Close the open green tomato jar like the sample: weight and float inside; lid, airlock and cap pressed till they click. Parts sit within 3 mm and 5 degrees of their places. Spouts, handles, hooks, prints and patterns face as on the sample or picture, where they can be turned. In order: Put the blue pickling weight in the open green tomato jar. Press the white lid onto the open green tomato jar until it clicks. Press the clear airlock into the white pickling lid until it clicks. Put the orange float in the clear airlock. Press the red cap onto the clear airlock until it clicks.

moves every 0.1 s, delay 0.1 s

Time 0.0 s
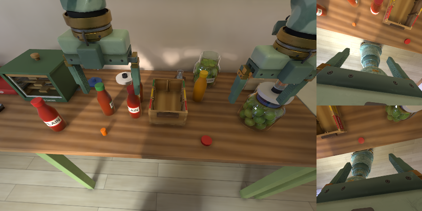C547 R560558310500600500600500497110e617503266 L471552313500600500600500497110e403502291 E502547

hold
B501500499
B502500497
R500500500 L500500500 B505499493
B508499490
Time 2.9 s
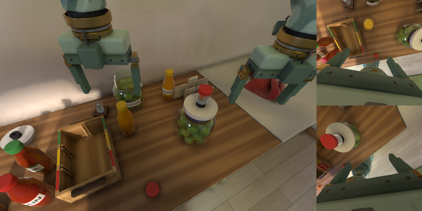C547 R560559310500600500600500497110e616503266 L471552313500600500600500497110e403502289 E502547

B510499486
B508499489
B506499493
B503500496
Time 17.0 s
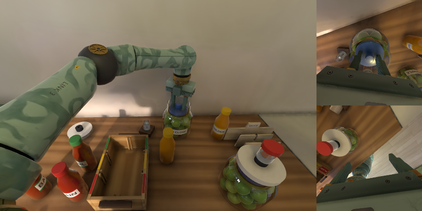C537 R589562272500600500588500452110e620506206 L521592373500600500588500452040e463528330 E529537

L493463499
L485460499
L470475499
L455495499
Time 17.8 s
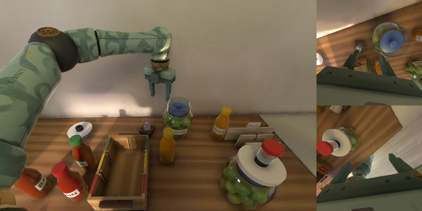C537 R589562272500600500588500452110e620506207 L495581372501600500588500452060e433522330 E529537

L448512498e456506491
L448513498e459507489
L449513498
L449513498
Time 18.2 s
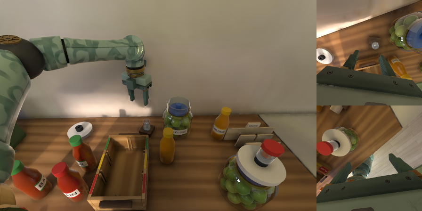C537 R589562272500600500588500452110e620506207 L472587371501600500588499452060e414526326 E529537

L449512499500500501500
L449512498
L449512498
L449512499
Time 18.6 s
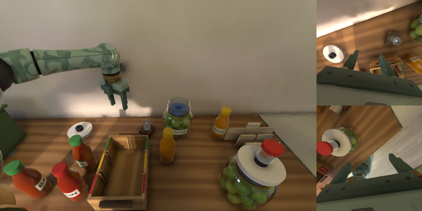C537 R589562272500600500588500452110e620506207 L450593371501600500588500452060e398532318 E529537

L449512499
L449512498
L449512498
L450513499
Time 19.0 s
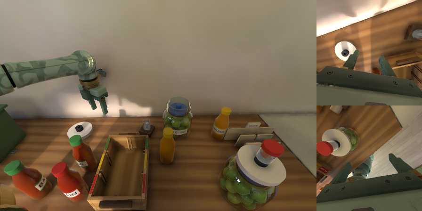C537 R589562272500600500588500452110e620506207 L427599370501600500588500452060e387537309 E529537

L451513499
L453513498
L464517498
L476522499
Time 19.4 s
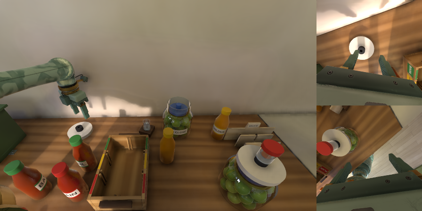C537 R589562272500600500588500452110e620506207 L406605369501600500588499452060e382541302 E529537

L488519500
L495514500
L499507499
hold
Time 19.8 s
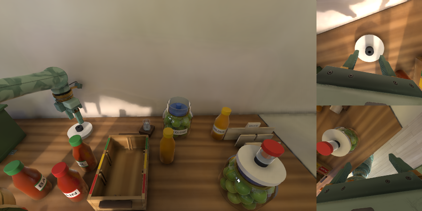C537 R589562272500600500588500452110e620506207 L401613369500600500588500452060e382541302 E529537

hold
hold
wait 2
L501500500
hold
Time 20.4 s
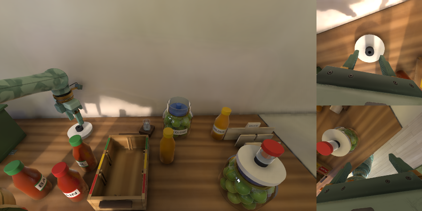C537 R589562272500600500588500452110e620506207 L402613369500600500588500452060e382541302 E529537

L501500500
hold
hold
hold
L499507497
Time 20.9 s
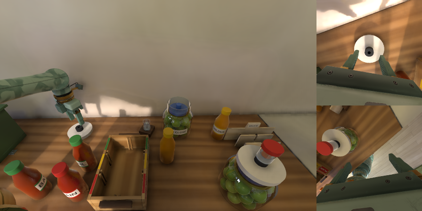C537 R589562272500600500588500452110e620506207 L402613369500600500588500452060e382541302 E529537

L499516495
L499520496
L499520498
L500516498
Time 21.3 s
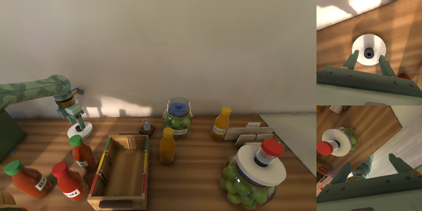C537 R589562272500600500588500452110e620506207 L401621368500600500588500452060e383542303 E529537

L501511499
L500506500
L500503500
L500501499
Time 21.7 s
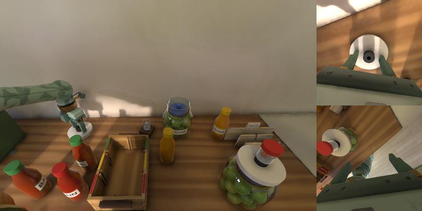C537 R589562272500600500588500452110e620506207 L402625368500600500588500452060e383543304 E529537

hold
hold
L499500500500500500460
L499500500500500500460
L500500499500500500460
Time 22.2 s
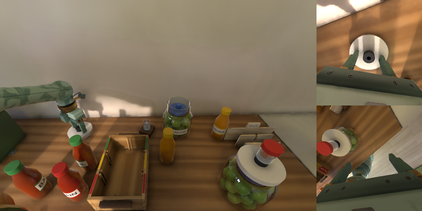C537 R589562272500600500588500452110e620506207 L401625368500600500588500452042e383543304 E529537

L500499499500500500469
L500499500
hold
hold
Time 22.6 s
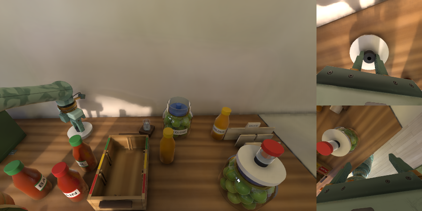C537 R589562272500600500588500452110e620506207 L402625368500600500588500452031e383543304 E529537

hold
L500487499
L502474499
L509462500
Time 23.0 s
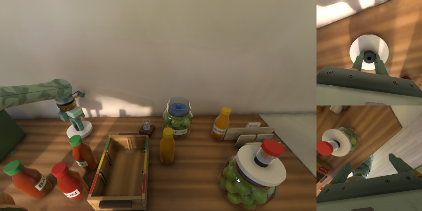C537 R589562272500600500588500452110e620506207 L402619368500600500588500452031e382542302 E529537

L518457501
L530461502
L542468502
L548476502
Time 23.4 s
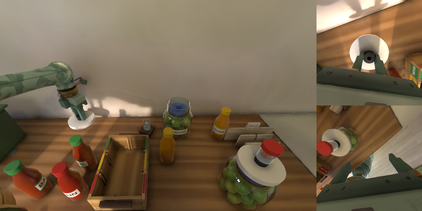C537 R589562272500600500588500452110e620506207 L414603369500600500588500452031e384540304 E529537

L551481502
L552483502
L551483503e523487522
L551483503
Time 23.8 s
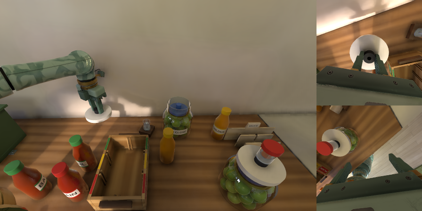C537 R589562272500600500588500452110e620507207 L440595370500600500588500452031e393536314 E529537

L551483502
L551483502
L551483502
L551483502
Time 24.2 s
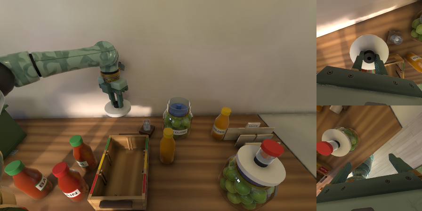C537 R589562272500600500588500452110e620506207 L459588371500600500588500452031e406531323 E529537

L551483502
L551483502e540485514
L550483502e543484512
L550483502
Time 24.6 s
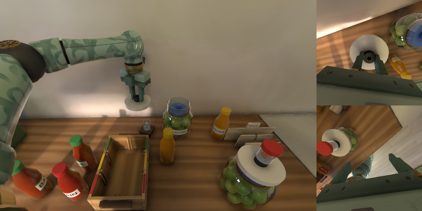C537 R589562272500600500588500452110e620506207 L482581372500600500588500452031e425524329 E529537

L550483502
L550483502
L551483502
L551484502
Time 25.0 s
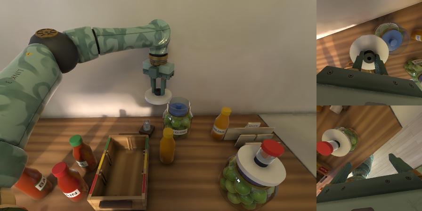C537 R589562272500600500588500452110e620506207 L504573374500600500588500452031e447521331 E529537

L548487502
L538500502
L527513501
L513516501
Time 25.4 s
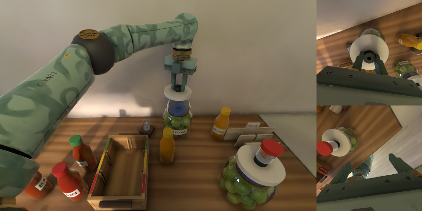C537 R589562272500600500588500452110e620506207 L522574374500600500588500452031e466523329 E529537

L504513501
L500507500
hold
hold
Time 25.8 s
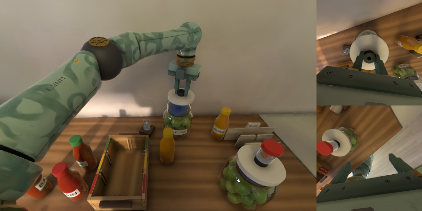C537 R589562272500600500588500452110e620506207 L523577375500600500588500452031e467525329 E529537

hold
hold
hold
L498499500
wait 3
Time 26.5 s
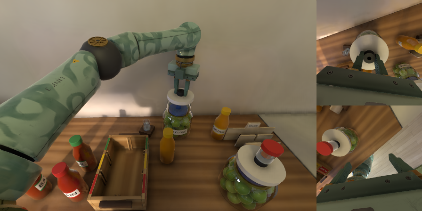C537 R589562272500600500588500452110e620506207 L522577375500600500588500452031e467525329 E529537

L499501497
L497503495
L496504495
L497504495
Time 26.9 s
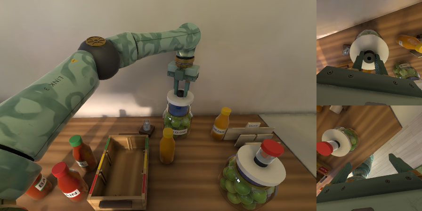C537 R589562272500600500588500452110e620506207 L522578374500600501588500452031e464525330 E529537

L499506497499500500500
L500508498
L500509499
L499509499
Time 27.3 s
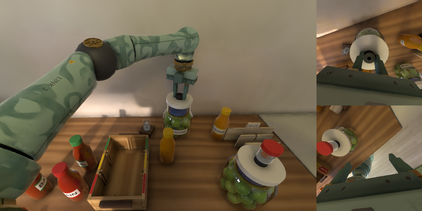C537 R589562272500600500588500452110e620506207 L521581373500600500588500452031e463526330 E529537

L499509500
L500508500
L500505499
hold
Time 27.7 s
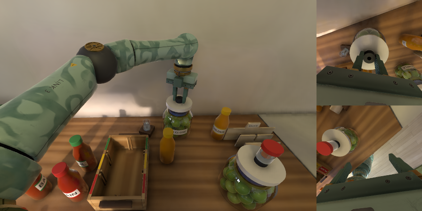C537 R589562272500600500588500452110e620506207 L521585373500600500588500452031e463528331 E529537

hold
hold
L499507500
L499513500
L499517500
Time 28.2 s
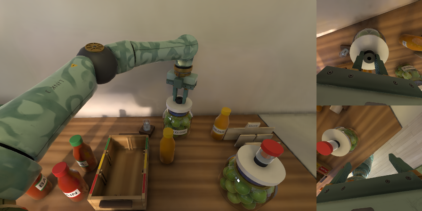C537 R589562273500600500588500452110e620506207 L521585373500600501588500452031e463529331 E529537

L499521499
hold
L499522499
hold
hold
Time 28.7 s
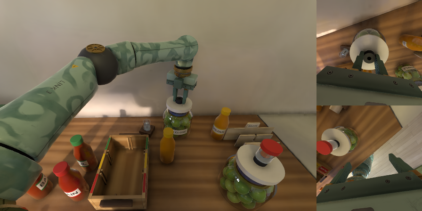C537 R589562273500600500588500452110e621507208 L522585374500600501588500452031e464529332 E529537

L499512500
L499504500e498496499
L499500499e499494499
L499498499e499499499
Le501499499
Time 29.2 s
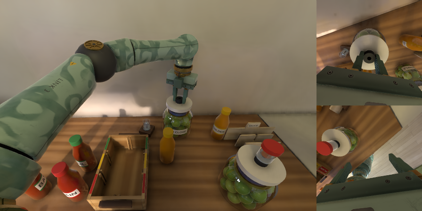C537 R589562272500600500588500452110e620506206 L521585372500600501588500452031e462527330 E529537

hold
hold
hold
L499498499499500500523
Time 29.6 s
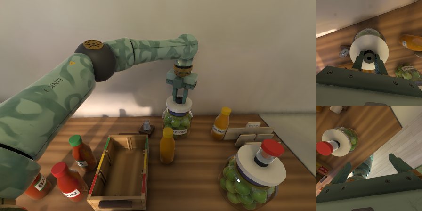C537 R589562272500600500588500452110e620506206 L521585372500600501588500452031e462527330 E529537

L499499499
hold
hold
hold
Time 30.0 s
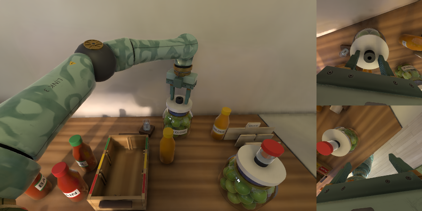C537 R589562272500600500588500452110e620506207 L521585372500600500588500452054e463527330 E529537

hold
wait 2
L500500500
L500498500
L500488500
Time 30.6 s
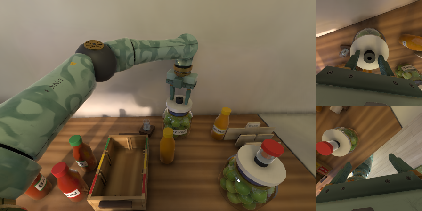C537 R589562272500600500588500452110e620506207 L521585373500600500588500452054e463527330 E529537

L497477499500500500510
L482477497500502500500
L464483497500505500500
L453494496500508500500
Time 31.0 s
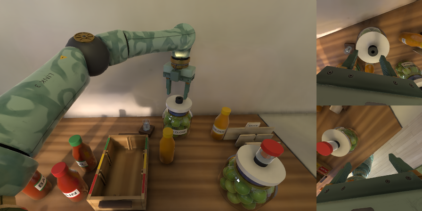C537 R589562272500600500588500452110e620506207 L513576372500600500586500449064e454522331 E529537

L448504495500510500500
L449514495500510500500
L452522496500510501500
L462533496499510501500
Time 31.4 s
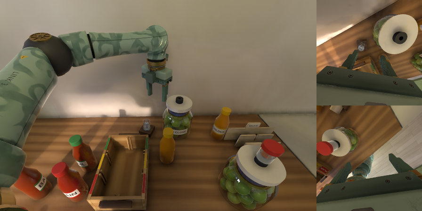C537 R589562272500600500588500452110e620506207 L492582370500600501577500437064e431525331 E529537

L475541497499509500500
L487542498500507500500
L495535499500505500500
L498525499
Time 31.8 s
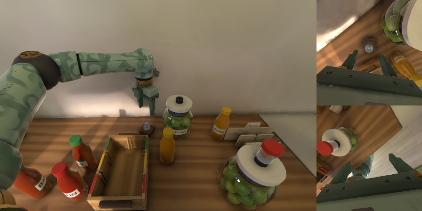C537 R589562272500600500588500452110e620506207 L485600369500600500569500428064e425534331 E529537

L500516499
L500508500
hold
hold
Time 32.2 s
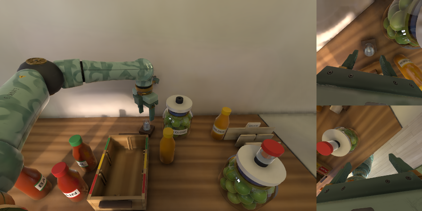C537 R589562272500600500588500452110e620506207 L485603369500600500569500428064e425537331 E529537

hold
L499508498
L498517497
L499523498
L499524499
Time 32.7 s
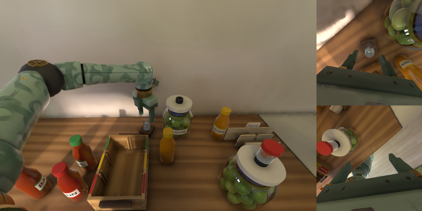C537 R589562272500600500588500452110e620506207 L484608369500600500569500428064e425540331 E529537

L500524499
L500521499
L500516499
L500511500e502502500
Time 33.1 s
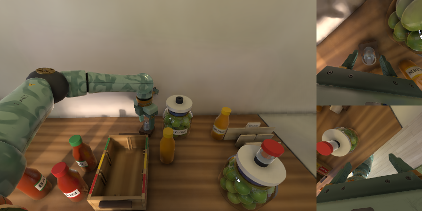C537 R589562272500600500588500452110e620506207 L484619368500600500569500428064e426545331 E529537

L500507500
L499503500
L500501499
hold
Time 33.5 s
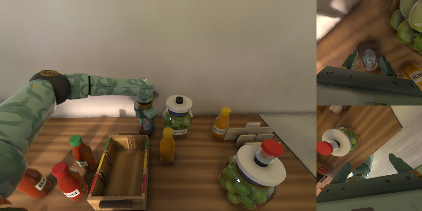C537 R589562272500600500588500452110e620506207 L484621369500600500569500428064e427545331 E529537

hold
L499499500500500500460
L499499500500500500460
L500500500500500500460
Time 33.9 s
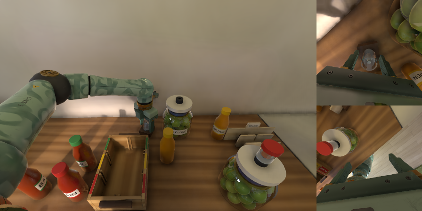C537 R589562272500600500588500452110e620506207 L484621369500600500569500428035e427545331 E529537

L500500499500500500465
hold
hold
L500489500
L500477500
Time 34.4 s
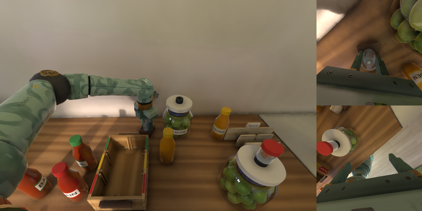C537 R589562272500600500588500452110e620506207 L484621368500600500569500428035e427544331 E529537

L500464500
L500455499
L501449500
L505447500
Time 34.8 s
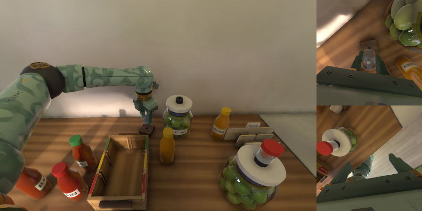C537 R589562272500600500588500452110e620506207 L485602369500600500569500428035e424536331 E529537

L514448501
L525452502
L536460504
L544468505
